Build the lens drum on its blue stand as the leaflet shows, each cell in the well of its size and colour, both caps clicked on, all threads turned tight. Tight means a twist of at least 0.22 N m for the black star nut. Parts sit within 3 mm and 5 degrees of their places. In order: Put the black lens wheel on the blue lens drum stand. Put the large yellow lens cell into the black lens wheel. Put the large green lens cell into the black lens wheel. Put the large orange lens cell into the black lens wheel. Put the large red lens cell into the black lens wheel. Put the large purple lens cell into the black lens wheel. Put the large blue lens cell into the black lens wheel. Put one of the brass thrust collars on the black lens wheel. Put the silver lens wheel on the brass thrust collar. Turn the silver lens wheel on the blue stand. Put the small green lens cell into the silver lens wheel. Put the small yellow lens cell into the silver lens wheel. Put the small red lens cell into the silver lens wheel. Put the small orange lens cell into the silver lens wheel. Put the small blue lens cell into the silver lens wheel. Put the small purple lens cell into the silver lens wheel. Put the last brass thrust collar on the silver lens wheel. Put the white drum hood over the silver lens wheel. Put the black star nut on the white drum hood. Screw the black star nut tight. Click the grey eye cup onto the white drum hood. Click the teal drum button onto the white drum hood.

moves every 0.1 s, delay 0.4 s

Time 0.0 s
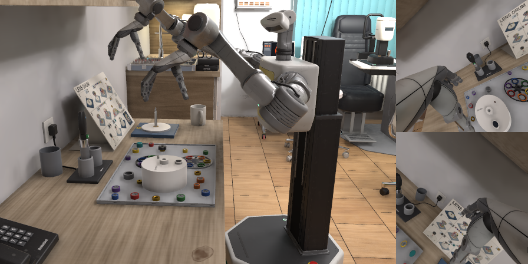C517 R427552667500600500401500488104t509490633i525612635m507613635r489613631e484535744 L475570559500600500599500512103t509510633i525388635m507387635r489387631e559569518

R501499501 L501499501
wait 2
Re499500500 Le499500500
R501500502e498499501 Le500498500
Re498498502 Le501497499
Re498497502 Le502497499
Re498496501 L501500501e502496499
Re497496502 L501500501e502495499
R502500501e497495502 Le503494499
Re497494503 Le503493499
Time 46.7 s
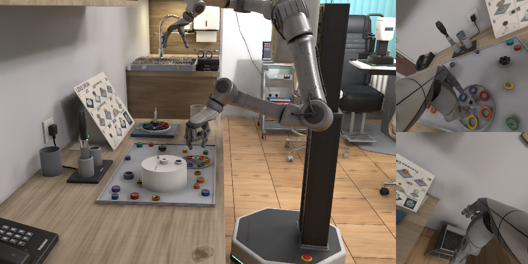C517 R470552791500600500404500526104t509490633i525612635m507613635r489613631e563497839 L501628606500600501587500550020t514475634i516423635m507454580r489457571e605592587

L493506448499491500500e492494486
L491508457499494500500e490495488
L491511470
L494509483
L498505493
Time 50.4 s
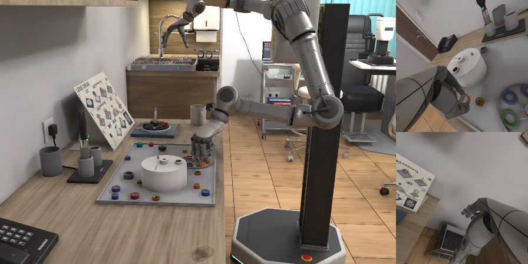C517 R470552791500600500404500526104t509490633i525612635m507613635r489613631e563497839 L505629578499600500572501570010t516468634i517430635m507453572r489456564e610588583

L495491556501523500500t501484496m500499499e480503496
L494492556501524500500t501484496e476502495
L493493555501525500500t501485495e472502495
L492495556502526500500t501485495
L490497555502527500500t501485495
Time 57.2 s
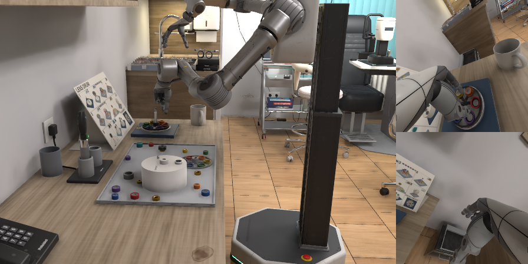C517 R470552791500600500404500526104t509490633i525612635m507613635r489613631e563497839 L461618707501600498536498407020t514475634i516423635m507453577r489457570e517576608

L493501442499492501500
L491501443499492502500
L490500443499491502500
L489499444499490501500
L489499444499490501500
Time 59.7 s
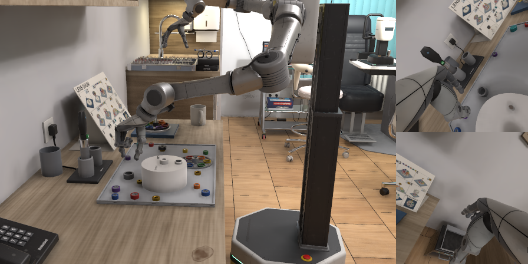C517 R469552790500600500404500526104t509490633i525612635m507613635r489613631e563497839 L445620558494599487591500458020t514475634i516423635m507453580r489456571e555548550

L508523483
L505517493
L503508498
hold
hold
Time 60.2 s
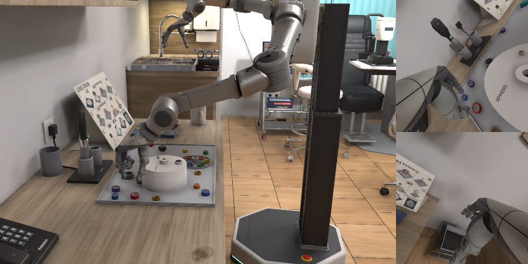C517 R470552790500600500404500526104t509490633i525612635m507613635r489613631e563497839 L450629535494599486593500463020t514475634i516423635m507453580r489456571e556548550

hold
hold
hold
L501498502
hold
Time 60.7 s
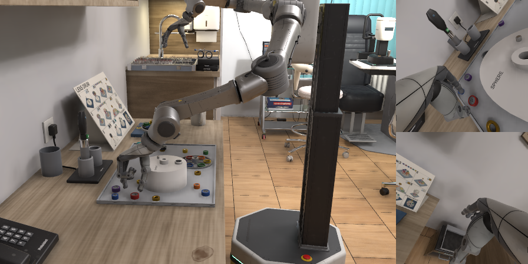C517 R470552790500600500404500526104t509490633i525612635m507613635r489613631e563497839 L451634533495599485593500463020t514475634i516423635m507453580r489456571e555551551

L501498502
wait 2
L503500503
L505502505
L505506504
L503508501
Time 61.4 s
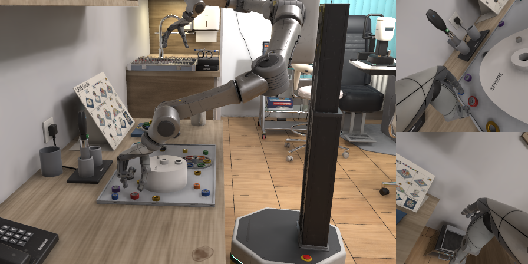C517 R469552790500600500404500526104t509490633i525612635m507613635r489613631e563497839 L451634533495599485593500463020t514475634i516423635m507453580r489456571e555551551

L501510501
L501510501t500498500i500502500
L501508501t501495500i500505500
L501504500t501495500
Lt501495500i500505500
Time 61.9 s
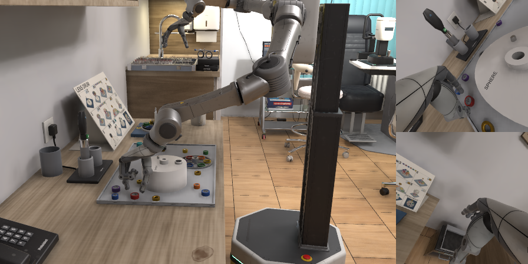C517 R470552790500600500404500526104t509490633i525612635m507613635r489613631e563497839 L453636534495599485593500463020t514475634i516423635m507453580r489456571e556552551

L501500500t501496500i500505500
L501499501t501496500i500505500
Lt500496499i500505499m500500499r500500499
Lt501490497i502510497m500500497r500500497
Lt501485495i502515495m500500496
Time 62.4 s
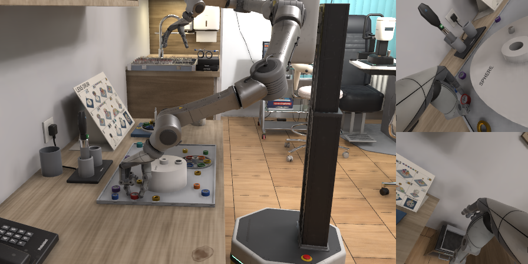C517 R469552790500600500404500526104t509490633i525612635m507613635r489613631e563497839 L452640534495599485593500463013t515470634i516428636m507453580r489456571e555555553

L501497501t501485495r500500497
L499490502t501484495i502516495m500500497r500500497
L497482505t501484496m500500497r500500497
L490479515500501500500t501484496m500500497r500500497
L484480527500503500500t501484496m500500497r500499497
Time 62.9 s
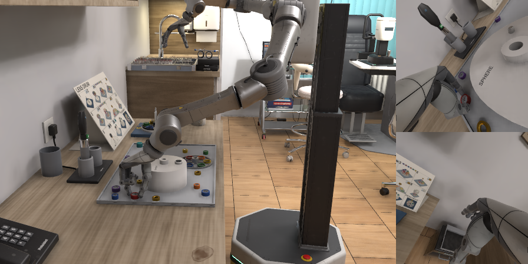C517 R469552790500600500404500526104t509490633i525612635m507613635r489613631e563497839 L452640535495599485593500463010t515469634i517430636m507453578r489456569e555555553

L480483540500506500500t501484495m500500497r500499497
L482486548500508500500t501484495m500500497r500499497
L486489554500510500500t501484495m500500497
L491491556501511500500t501484495m500499497r500499498
L496493556501513501500t501484495
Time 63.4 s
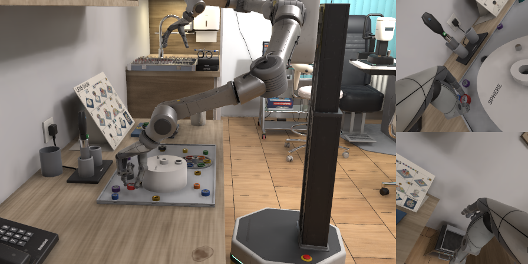C517 R470552790500600500404500526104t509490633i525612635m507613635r489613631e563497839 L448633540494599485592500462010t515468634i516431635m507453573r489456564e554552552

L500494556500513500500t501484495r499499499
L503494557500514500500t501484495
L504494557501515500500t501484495r500499500
L507494556501516500500t501484495
L509494556501516500500t501484495
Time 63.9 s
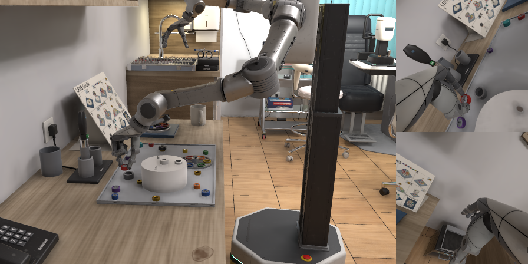C517 R469552790500600500404500526104t509490633i525612635m507613635r489613631e563497839 L440628566492599487584500446010t516468634i516431635m507452568r489454561e548554555

L510494556500516500500t501484495
L511495556500517500500t501484495
L512494555500517499500t501484495
L513494555501517499500t501484495
L514494555501517499500t501484495
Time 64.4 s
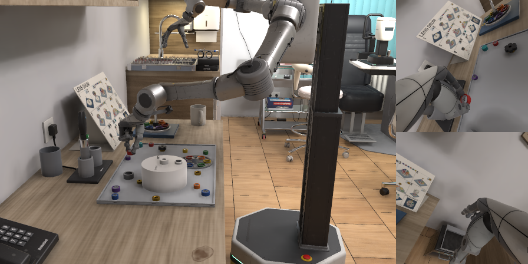C517 R469552790500600500404500526104t509490633i525612635m507613635r489613631e563497839 L440626595488599489567500426010t516468634i516431635m507452568r489453560e544556558

L514494554500518500500t501484495
L514494554500517500500t501484495
L515494554501517500500t500484495
L516495554501516499500t500484495
L515494554500516500500t500484495
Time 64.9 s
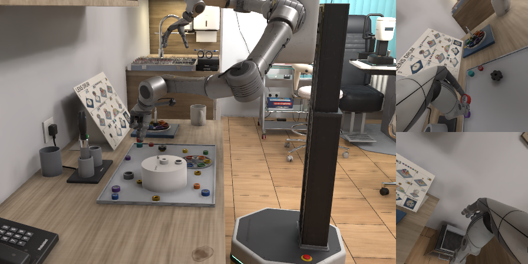C517 R469552791500600500404500526104t509490633i525612635m507613635r489613631e563497839 L445623624486599493542499409010t516468634i516431635m507452568r489453560e537559564

L515494554500516500500t500484495
L515494554500515500500t500484495
L515494554500514500500t500484495
L515494554500513500500t500484495
L515495554501512499500t500484495
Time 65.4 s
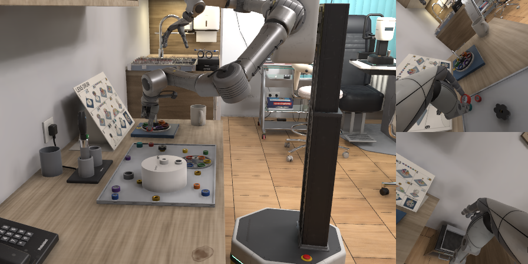C517 R469552791500600500404500526104t509490633i525612635m507613635r489613631e563497839 L451621653484599497513499401010t516468634i516431635m507452568r489453560e527562574

L514497554501511499500t500484495
L513500554500510500500t500484495
L512503553500509500500t500484495
L509510547t500484495
L507517538501502500500t500484495
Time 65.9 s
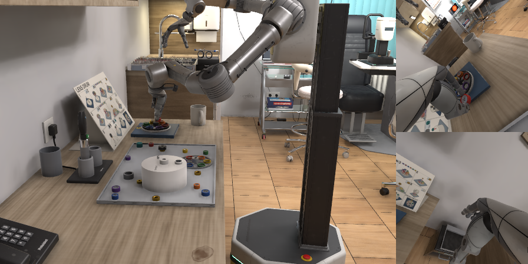C517 R470552791500600500404500526104t509490633i525612635m507613635r489613631e563497839 L457619682484599501488499401010t516468634i516431635m507452568r489453560e516565590

L505521524501501501500t500484495
L503519511t500484495
L502513502t500484495
Lt500484495
L500500499t500484495
